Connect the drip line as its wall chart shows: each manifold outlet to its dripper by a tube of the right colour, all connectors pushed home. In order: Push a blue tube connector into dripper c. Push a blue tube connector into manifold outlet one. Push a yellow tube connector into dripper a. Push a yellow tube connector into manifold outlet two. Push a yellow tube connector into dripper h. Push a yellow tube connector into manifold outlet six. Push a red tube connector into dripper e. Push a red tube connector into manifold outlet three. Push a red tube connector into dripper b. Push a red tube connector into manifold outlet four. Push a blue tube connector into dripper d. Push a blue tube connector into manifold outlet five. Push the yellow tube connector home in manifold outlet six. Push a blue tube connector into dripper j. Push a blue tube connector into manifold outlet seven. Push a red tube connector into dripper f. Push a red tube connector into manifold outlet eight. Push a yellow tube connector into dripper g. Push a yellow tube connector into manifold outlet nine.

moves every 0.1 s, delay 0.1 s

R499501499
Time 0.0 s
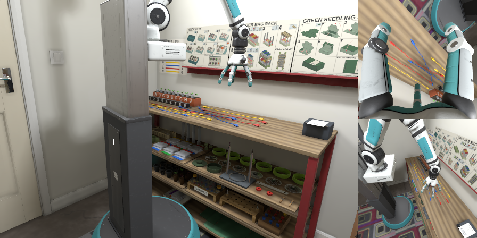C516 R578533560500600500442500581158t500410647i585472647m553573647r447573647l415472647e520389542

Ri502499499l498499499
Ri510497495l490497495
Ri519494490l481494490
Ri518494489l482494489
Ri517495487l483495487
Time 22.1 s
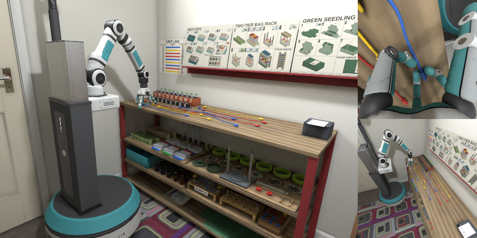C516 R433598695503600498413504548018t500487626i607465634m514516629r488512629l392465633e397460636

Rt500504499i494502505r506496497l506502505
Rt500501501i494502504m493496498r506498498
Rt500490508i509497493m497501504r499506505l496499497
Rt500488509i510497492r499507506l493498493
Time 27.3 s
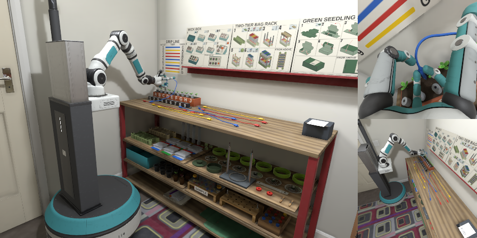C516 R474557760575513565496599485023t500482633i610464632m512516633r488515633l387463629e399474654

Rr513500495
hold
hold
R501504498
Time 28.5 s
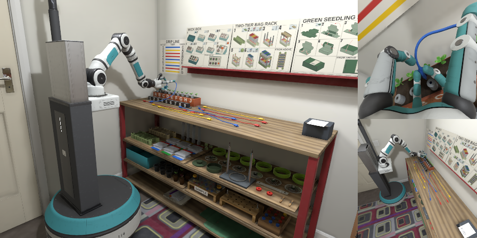C516 R474564760575513565496599485023t500482633i610464632m512516633r488515633l387463629e401477657

hold
Rm483497490
Rr515500495
hold
R500500498498500501500
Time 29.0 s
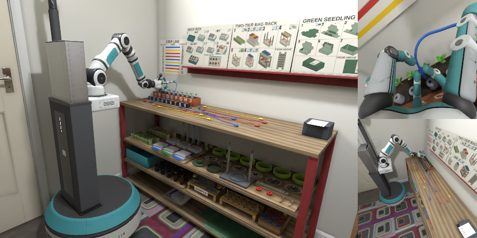C516 R474564760575513565496599485023t500482633i610464632m512516633r488516633l387463629e401478657

R498499497495499503500
R497499496493499505500m482497489
R498501497492500506500
R498502498491500506500
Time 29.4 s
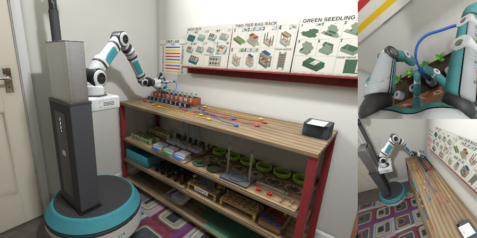C516 R473564759573524564490596476023t500482633i610464632m512516633r488516633l387463629e400474654

R498502498491499505500
R498503498494499504500r516500494
R500504499
R501505500m482497488r516500494
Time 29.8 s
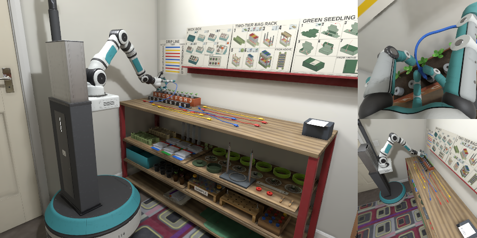C516 R472565759571534562484593467022t500481633i610464632m512515633r488515633l387463629e399472652

R503505500
R503505499
R503505497m481497489
R501504496r516501495
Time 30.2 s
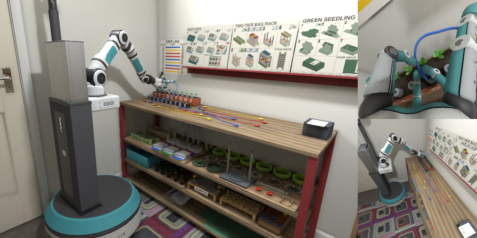C516 R473566760571534562484593467021t500481633i610464632m512515632r488514632l387463629e399473653

R500504497
Rr516502496
R500504498m481498489r516503496
hold
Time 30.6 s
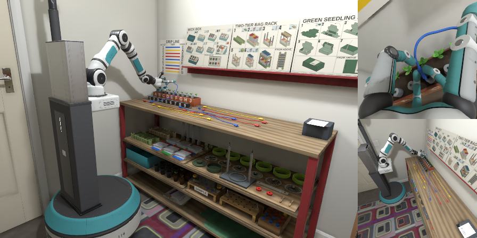C516 R473566760571534562484593467021t500481633i610464632m512514632r488514632l387463629e399473653

Rm480499489r516504496
hold
R500502498
R500500498r517505496
R500497497
R500493497m479499489
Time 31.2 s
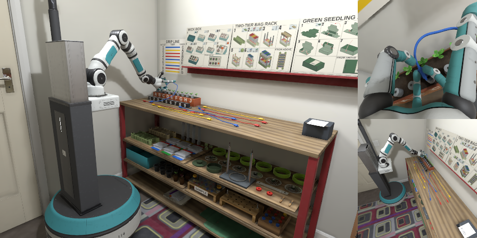C516 R473566760571534562484593467022t500481633i610464632m512515633r488515632l387463629e399472652

R501491498
R501492499
R501495499m480496487
hold
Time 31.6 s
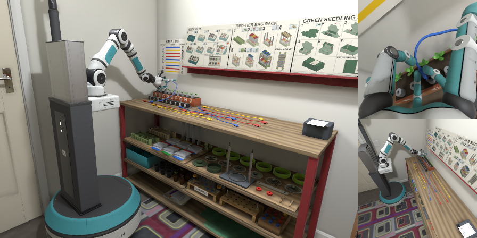C516 R473562759571534562484593467024t500482633i610464632m511517634r488517634l387463629e398471651

R500500498500500500500t500499500r518501494
Rm480495486r518501493
Rr518500493
R501500498
R501499498501500499500r519500493
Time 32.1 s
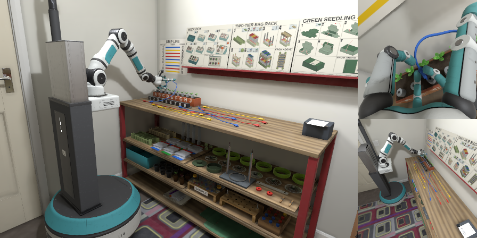C516 R473562759571534562484593467024t500481633i610464632m511517634r488517634l387463629e398471651

R502497499504501498500m480494485
R502495499507501497500r519499492
R503492499510501495500
R503491499510501495500
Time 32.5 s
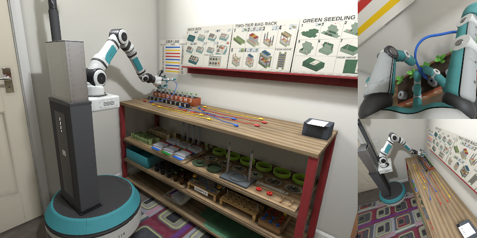C516 R474560760573525564488596476024t500481633i610464632m511517634r488517633l387463629e399472652

R502493500508501496500m480494485r519498492
R501496499505500497500
Rm480493484r519498491
hold
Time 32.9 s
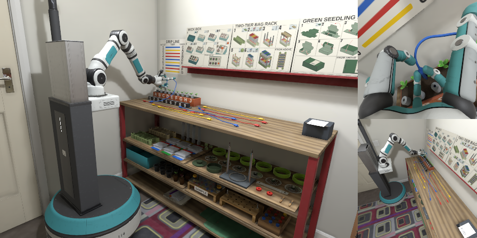C516 R475557760574517565493598483024t500481633i610464632m511516633r488517633l387463629e399473653

Rr520498491
Rt500501500
R500502499m480493484r520498491
R500506499
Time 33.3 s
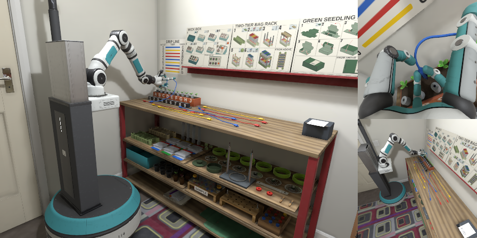C516 R474558760574517565493598483023t500481633i610464632m512516633r488516633l387463629e399473653

R500509498r520497491
R500510498
R500510498
R500508498
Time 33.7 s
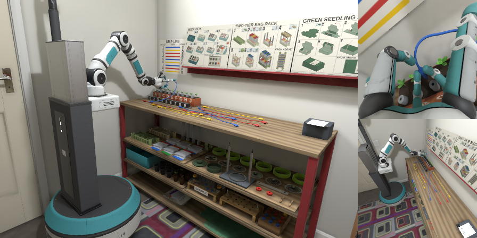C516 R474562760574517565493598483023t500481633i610464632m512516633r488516633l387463629e400475655

R500505498m479493484
R500503499
R500503499
hold
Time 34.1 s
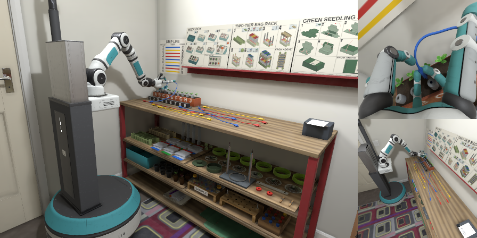C516 R474564760574517565493598483023t500481633i610464632m512516633r488516633l387463629e401476656

hold
Rm479493483
hold
R500500498499500501500m478493483
R499500497497500503500
R498500496495500505500
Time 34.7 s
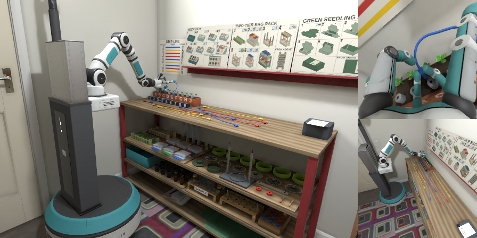C516 R474564760574520565491598481023t500481633i610464632m512516633r488516633l387463629e400476655

R498501496495500506500t500501499
R498502496495500506500
R498502496494500506500
R498502497495500505500r520497490
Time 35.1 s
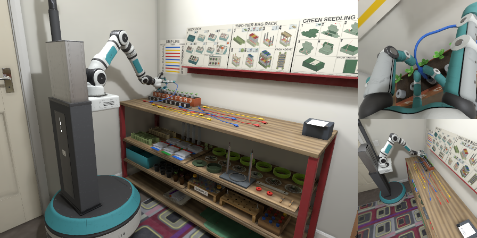C516 R473565759572530563483595475023t500481632i610464632m512516633r488516633l387463629e399473653

R499503500
R501504501
R503504501m477493483
R504504499m477494483r520497491
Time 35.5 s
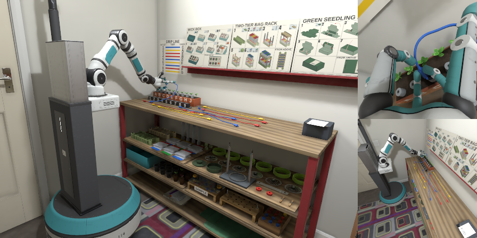C516 R473566760571534562480594471022t500481633i610464632m512515632r489515632l387463629e399473653

R503504497t500501499
Rr521498491
Rr521499491
R500503498m477495484r521500492
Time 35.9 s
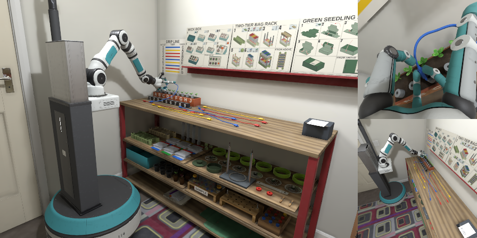C516 R473566759571534562480594471021t500481632i610464632m512514632r488513632l387463629e399473653

hold
Rt500501500m476496484r521501492
hold
Rr521502492
R500502498
R500500498m476497484
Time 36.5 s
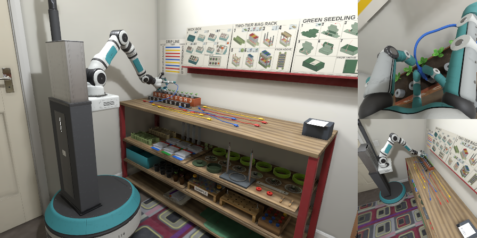C516 R473566760571534562480594471021t500481633i610464632m512514632r488514632l387463629e399473653

R500497498r521503492
R501493498m476497484
R501490498
R501491498m476496484r522502492
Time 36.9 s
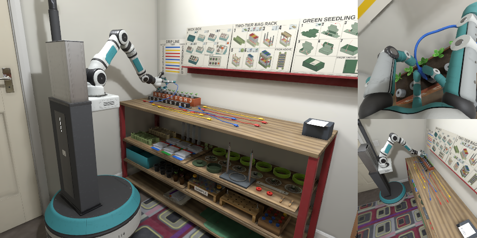C516 R473564760571534562480594471022t500482632i610464632m512515632r488515632l387463629e399471652

R500495498t500499500
hold
Rm475496484
Rt500499501
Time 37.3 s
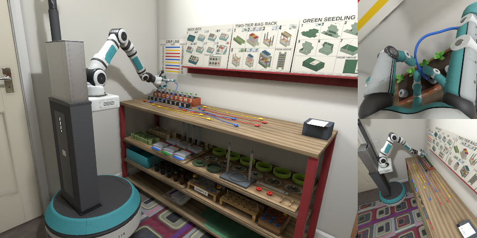C516 R473562759571534562480594471022t500482632i610464632m512515633r488516633l387463629e398471651

hold
R501499498501500499500t500499501
R502497499503500497500r523501491
R502496499506501495500
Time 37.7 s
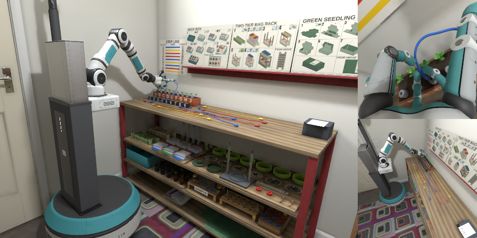C516 R474561760571532562482595473023t500481633i610464632m512516633r488516633l387463629e399471651

R503493499510501493500m475495483
R502492500511500492500i504499496
R502494500508500493500m475495482r523501490
R501497499505500495500
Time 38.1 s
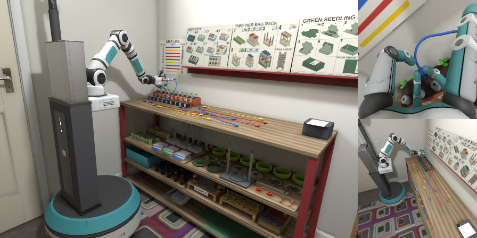C516 R475558760574516565492599486023t500481633i611464631m512516633r488516633l387463629e400474654

hold
hold
R500508498
R499516498
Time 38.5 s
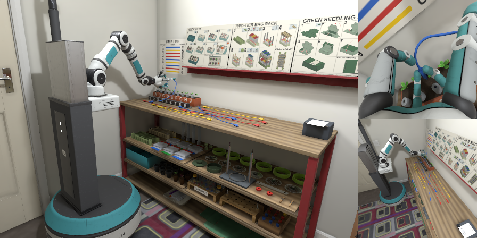C516 R475559760575513565494599488023t500481633i611464631m512516633r488516633l387463629e400475655

R499514498t500499500m475495481r523500489
R500507498
R500505498
R500504499
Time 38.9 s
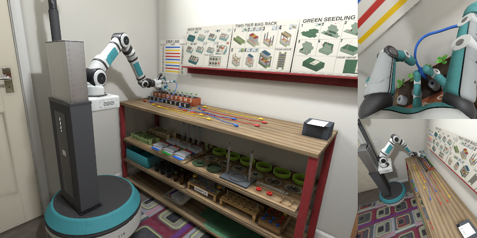C516 R474563760575513565494599488023t500481632i611464631m512516633r488516633l387463629e401477657

R500502499
hold
Rt500500501
hold
Rm475495481
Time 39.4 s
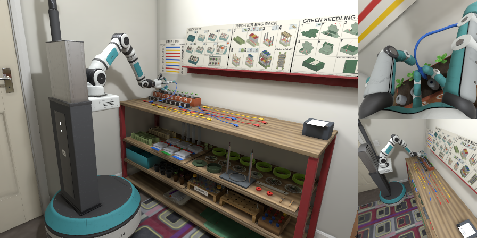C516 R474564760575513565494599488023t500481633i611464631m512516633r488516633l387463629e401478657

R500500497498500502500
R499500496496500504500
R498500496495500504500m475495480
R498500497495500504500r524500488
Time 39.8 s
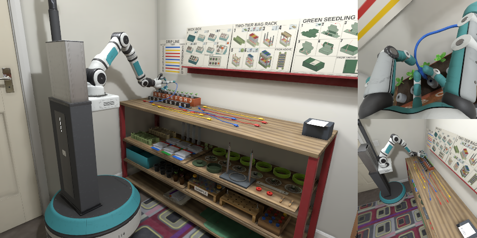C516 R474564759574520565489598483023t500481633i611464631m512516633r488516633l387463629e400475655

R499500497495500505500
R499501497494500505500
R499502497494500505500r524500489
R498502498495500504500
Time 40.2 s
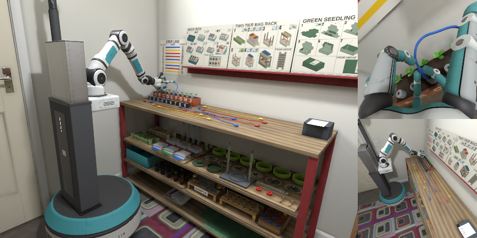C516 R473565759572530562482595475023t500481633i611464631m512516633r488516632l387463629e399472653

R499503499497500503500t500500499
R500503500
R503503501m475494481
R504503501
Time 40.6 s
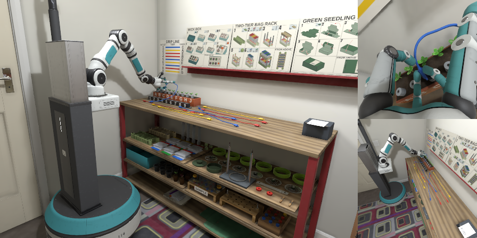C516 R473566759571534562479594472023t500481632i611464631m512516632r488516632l387463629e399472653

R504503498
R503503496
Rr525500489
R500502498t500500501m475494481
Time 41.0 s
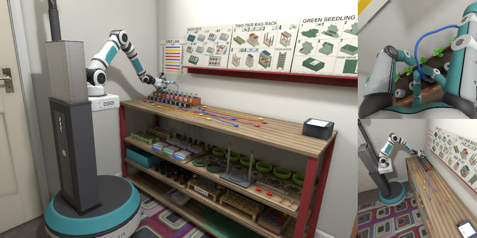C516 R473566759571534562479594472022t500481632i611464631m512516632r488515632l387463629e399473653

hold
Rr525501490
R501502498
Rm474494481r525502490
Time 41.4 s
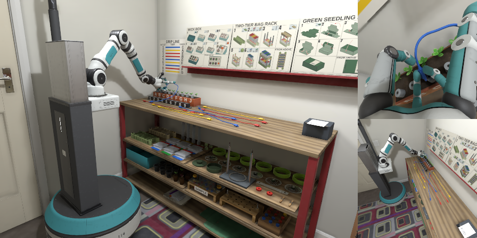C516 R473566759571534561479594472022t500481633i611464631m512516632r489514632l387463629e399473653

hold
R501500498
R501497498
R501493498r525503490
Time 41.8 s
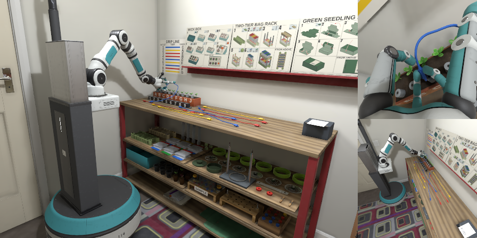C516 R473566759571534561479594472022t500481633i611464631m512516633r488515632l387463629e399473653

R501490498
R500491498
R500494498m474493480
R500497498
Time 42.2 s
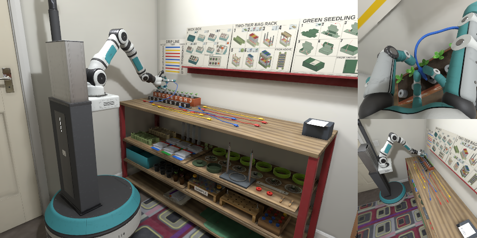C516 R473562759571534562479594472023t500481633i611464631m512516633r488515632l387463629e398471651

hold
hold
Rr525503490
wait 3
Rm473493480
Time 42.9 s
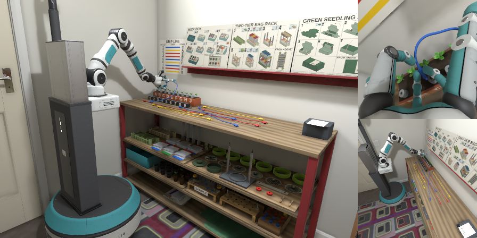C516 R473562759571534562479594472023t500481633i611464631m512516633r488515632l387463629e398471651

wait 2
R499497497r526504490
R495492494500501500500r526504489
R489484488500502501500
R482477483500503501500
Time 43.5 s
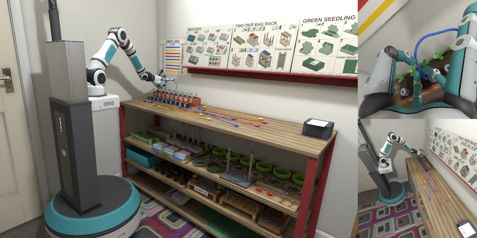C516 R471558757572535560478594472023t500481633i611464631m511516633r488516633l387463629e396468648

R476473479500503501500
R473473476500503501500m474492479
R471474474500502501500
R470475473500502501500
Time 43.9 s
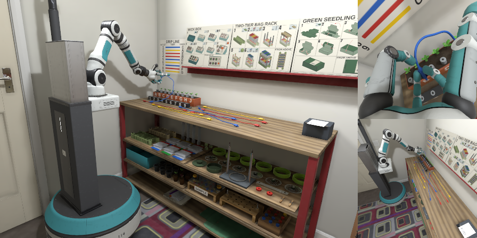C516 R459547748573536558476593473023t500481633i611464631m511516633r488516633l387463629e387458636

R470476473500502501500
R469477473500502500500
R469477473501502500500
R469477473501502500500t500500499
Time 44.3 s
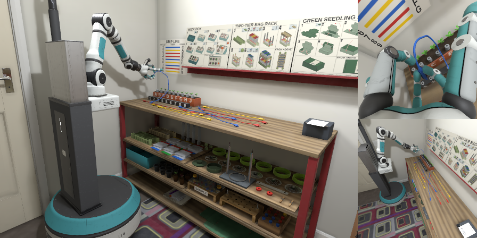C516 R445536737575535556475593475023t500481633i611464631m511516633r488516633l387463629e379451622

R469477473501502499500m474491479
R468478472501502499500r527503489
R468478472501502499500
R468478472501502499500t500501500
